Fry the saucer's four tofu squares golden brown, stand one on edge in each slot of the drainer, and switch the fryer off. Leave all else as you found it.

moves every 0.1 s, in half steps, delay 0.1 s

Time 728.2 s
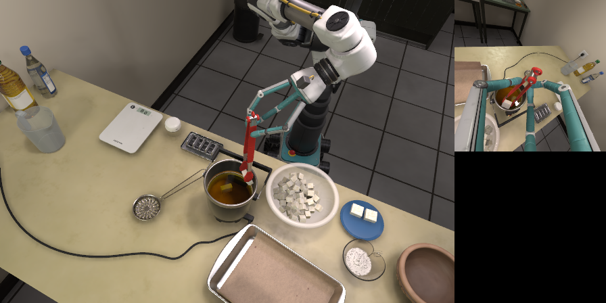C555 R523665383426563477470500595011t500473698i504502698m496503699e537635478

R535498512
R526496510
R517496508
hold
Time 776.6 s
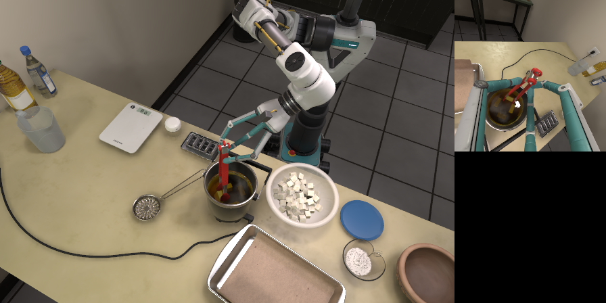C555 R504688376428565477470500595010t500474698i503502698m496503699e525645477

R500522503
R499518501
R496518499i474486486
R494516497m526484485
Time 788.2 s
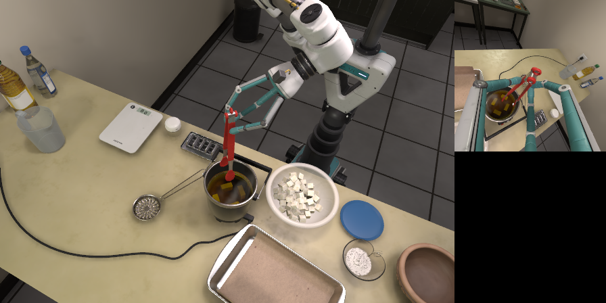C555 R508662383426562475468500595013t500472699i504503699m496504700e533629484

R525498496500494500500 B506505489
R524496497 B505504491
R520496496500496500500 B504503493
R517496496500496500500 B503502494
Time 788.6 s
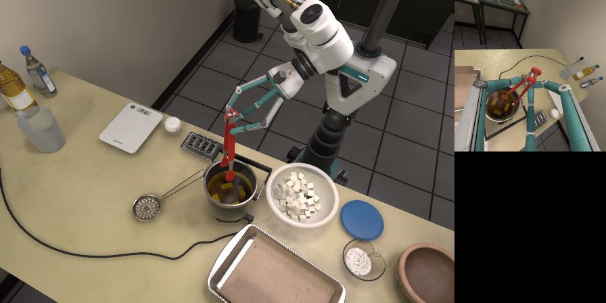C555 R508662382426562475468500595013t500472699i504503699m496504700e534628484

R511496499 B502501496
R508498500
hold
hold
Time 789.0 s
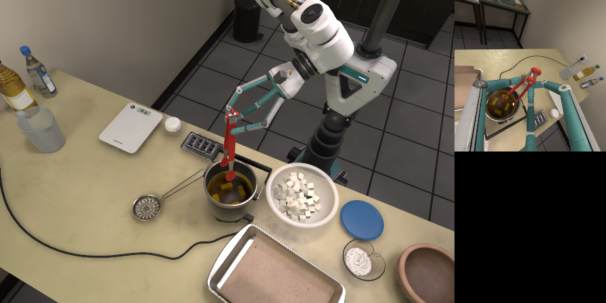C555 R508662383426563475468500595013t500472699i504503699m496504700e533628484

R503496503t500510498i489493495m512491494
R502496504499502501500t500514497i485490493m517488491
R502496507t500515497i484490493m518488491
R503496508499504504500
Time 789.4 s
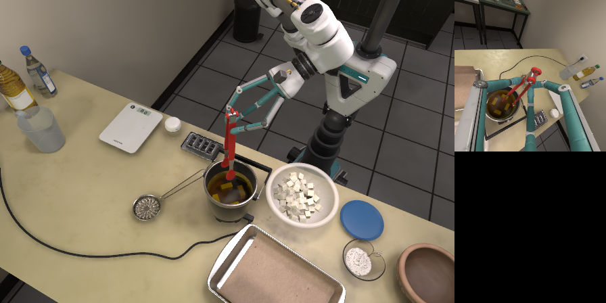C555 R508662383426562475468500595011t500473699i504502698m496503699e533628485

R502496510499504504500
R503496511499504504500
R502496510
R502496507500502503500
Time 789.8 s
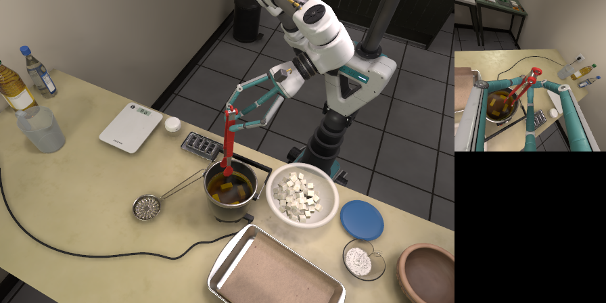C555 R508662385424560476470500595010t500474699i504502698m496503699e534628486

hold
hold
R504496501500502500500
hold
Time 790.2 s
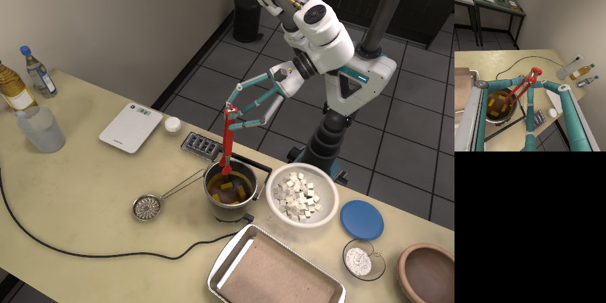C555 R508662385423560477471500596010t500474699i504502698m496503699e534628485

hold
R506498500
hold
hold
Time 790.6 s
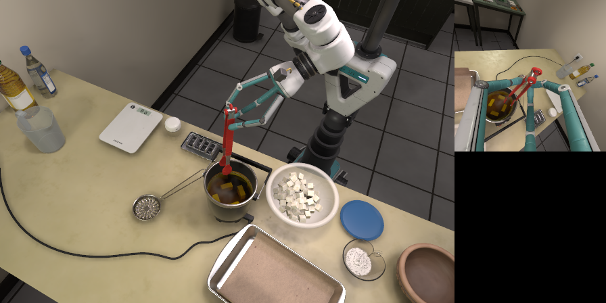C555 R508662385423560477472500596010t500474699i504502698m496503699e534628485

hold
hold
hold
hold
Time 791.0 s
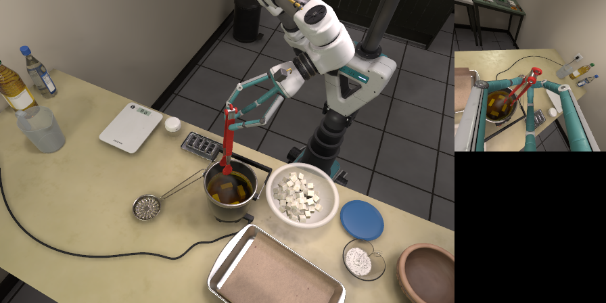C555 R508662385423560477472500596010t500474699i504502698m496503699e534628485

hold
hold
hold
hold
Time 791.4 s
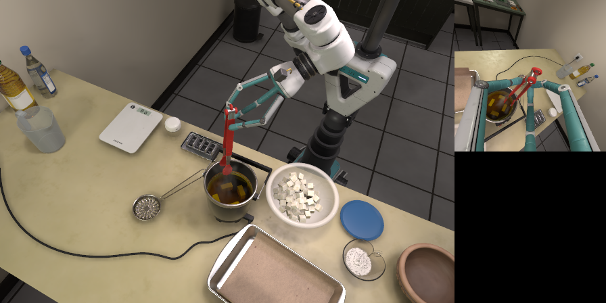C555 R508662385423560477472500596010t500474699i504502698m496503699e534628485

hold
hold
hold
hold
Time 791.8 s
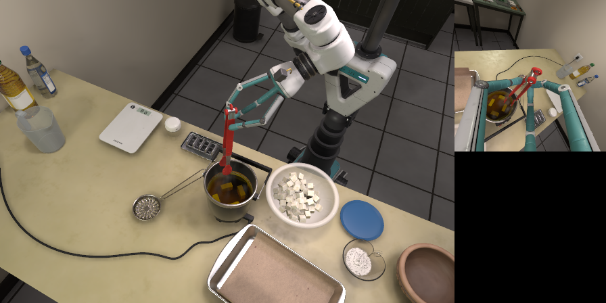C555 R508662385423560477472500596010t500474699i504502698m496503699e534628485

hold
hold
hold
hold
